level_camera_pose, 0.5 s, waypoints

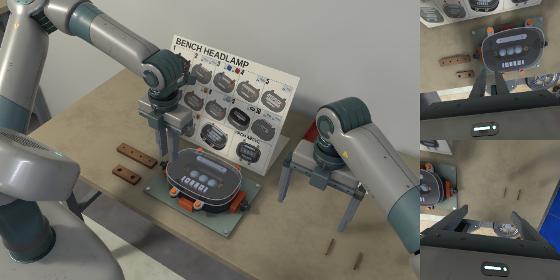R 234 674 476, 0 100 0, 84 0 -54, 128. L -96 705 669, 0 100 1, 83 1 -56, 23. Camera 840, 1 70 72, 100 -2 0
R559669369500600500584500446128 L476676417500600501583501444023

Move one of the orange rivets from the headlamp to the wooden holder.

L479685401500600499584500446023
